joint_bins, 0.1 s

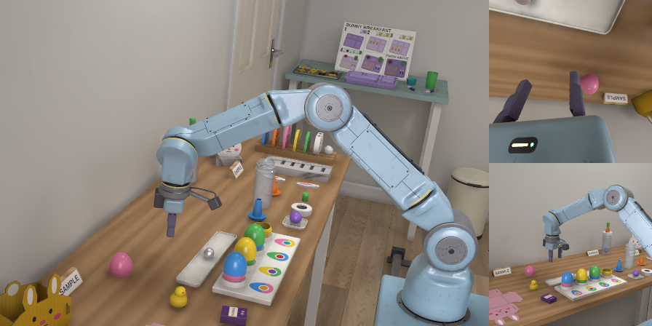R joints -5 45 17 75 -33 71 -17, 659 151 91, 3 1 -100, -35 94 0, 65. Torso joints 478. Base. Camera 210 1391 750, 22 -91 -34, -96 -27 10

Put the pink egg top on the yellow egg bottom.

121 139 127 106 123 142 119 231 128 128 128 128
